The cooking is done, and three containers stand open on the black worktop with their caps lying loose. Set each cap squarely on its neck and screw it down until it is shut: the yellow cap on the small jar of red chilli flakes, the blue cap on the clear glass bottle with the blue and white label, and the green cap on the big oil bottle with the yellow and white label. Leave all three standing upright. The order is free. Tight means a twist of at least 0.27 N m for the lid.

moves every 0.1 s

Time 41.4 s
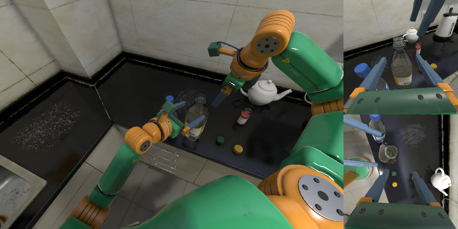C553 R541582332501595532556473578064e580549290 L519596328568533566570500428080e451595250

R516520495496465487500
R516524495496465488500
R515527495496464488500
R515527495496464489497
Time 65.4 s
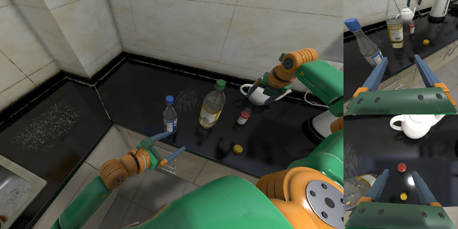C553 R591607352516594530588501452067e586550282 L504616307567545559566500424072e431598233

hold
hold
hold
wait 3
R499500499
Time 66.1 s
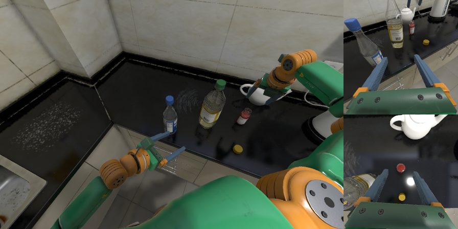C553 R592607352516594530588500453067e586550282 L504616307567545559566500425072e431598233

R499500501
hold
hold
hold
R499501498 L500502498
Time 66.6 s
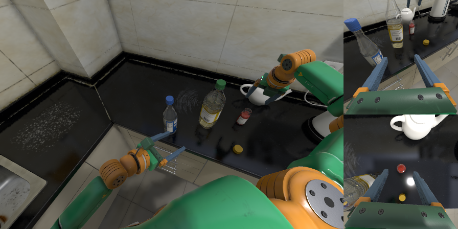C553 R592607352516594530588500453067e586550282 L504616307567545559566500425072e431598233

R499507498e500508500 L499508499e501509501
R500516499e500517500 L499517499e500517501
R500523499e500522501 L500523499e500522501
R499525499e500522500 L500525499e501522500
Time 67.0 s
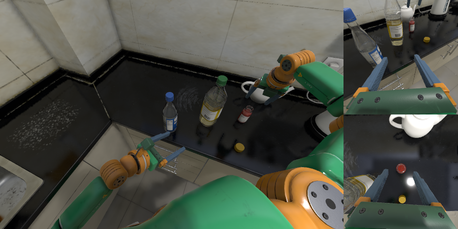C553 R592607352517594530588500453067e586551282 L504617307567545559566500424072e431599233

R499523499e500521500 L499523499e501522500
R499518498e500521500 L499519498e501521501
R499510498e500517500 L499511498e500517503
hold
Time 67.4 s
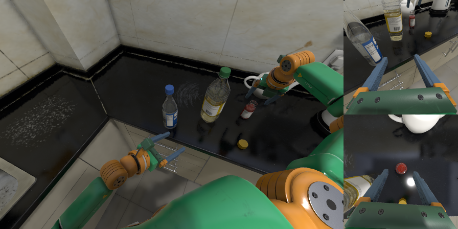C553 R592607352516594530588500453067e586550282 L504616307567545559566500425072e431598233

hold
L500500499
hold
hold
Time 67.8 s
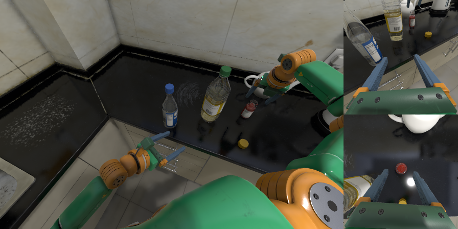C553 R592607352517594530588500453067e586550282 L504616307567545559566500425072e431598233

R501504500
R502509501
R503516502501501500500
R503521502
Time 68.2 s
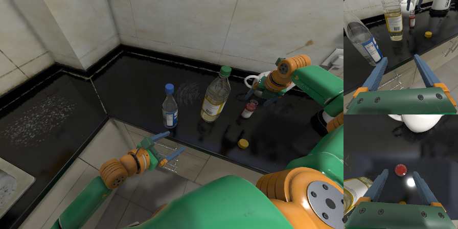C553 R593612353517594530588500452067e585550283 L504616307567545559566500425072e431598233

R503520503500501501500
R503517503
R502511502
R501506500
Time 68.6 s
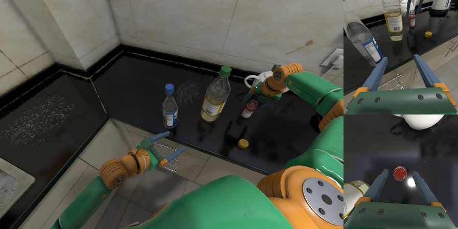C553 R594619355516594530588500452067e583552286 L504616307567545559566500425072e431598233

hold
hold
R499499499501500500460
R499499499501500500460
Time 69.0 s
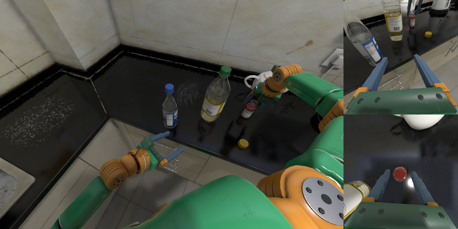C553 R594619355516594531588501452047e583552286 L504616307567545559566500425072e431598233

R499499499500500500460
R500500498500501500463
hold
R500500498500500500500
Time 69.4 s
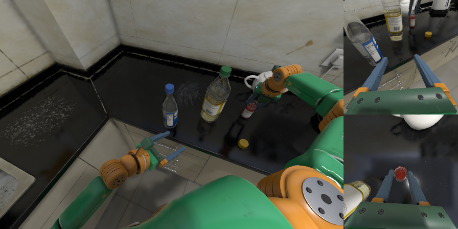C553 R594619355516594531587501451037e584552286 L504616307567545559566500424072e432598233

hold
R500497499
R499494498
R495490495500499499500
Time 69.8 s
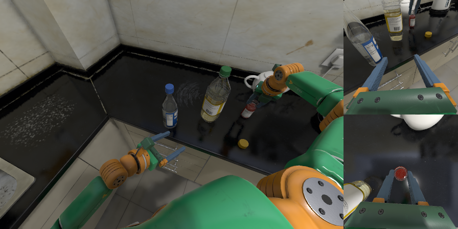C553 R594618354516594530588501452033e583551286 L504616307567545559566500424072e431598233

R491488491500498499500
R483487485500496500500
R475488478500495501500
R467492472500493500500
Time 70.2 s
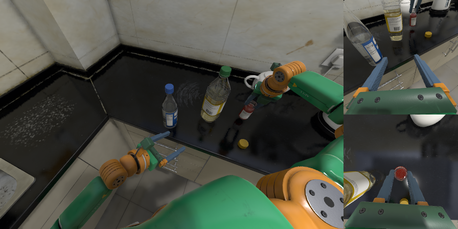C553 R586613348515594532590500457033e587551279 L504616307568545559566500424072e431598233

R461497468499492500500
R457500467499492501500
R455500468499491501500
R453500470498491501500
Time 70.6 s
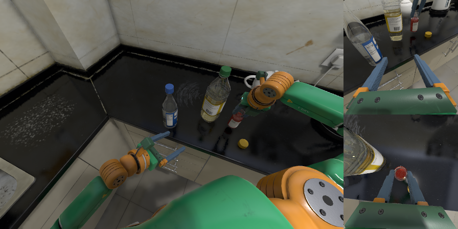C553 R571612337512593534594500467033e590551273 L504616307567545559566500424072e431598233

R451500472498491501500
R450501476499491501500
R450501480499491501500
R449501485498491500500
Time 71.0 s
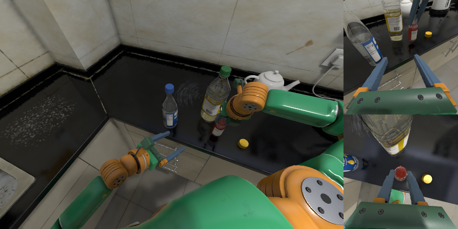C553 R547612327507594534598500480033e588551279 L504616308567545559566500425072e432598233

R450501489499491500500
R455504492499492501500
R461506494499493501500e477499527 Le501500501
R472509496500495501500e481499520
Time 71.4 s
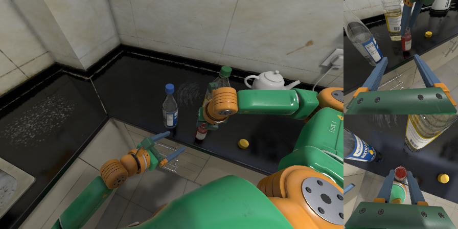C553 R531614325504594534599500490033e578551292 L504616307567545559566500425072e432598233

R482510497500496501500
R491510497
R497508498
R499505499
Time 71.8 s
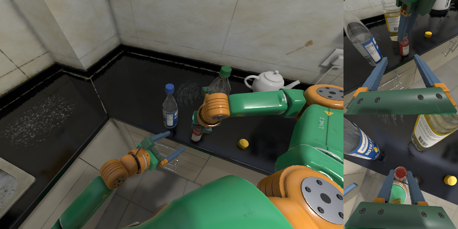C553 R527618325502594535600500493033e575552296 L504616308567545559566500425072e432598234

R500505499
R500505500
hold
hold
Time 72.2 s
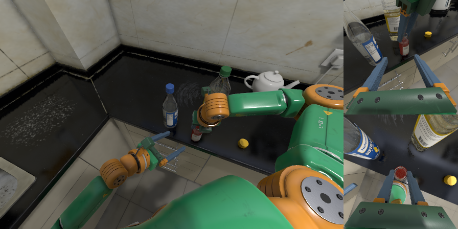C553 R527618325502594535600500493033e575552296 L504616308568545559566500425072e432598234

hold
R500503500 L504503502
R500501500499500500533 L508506505
L514509509
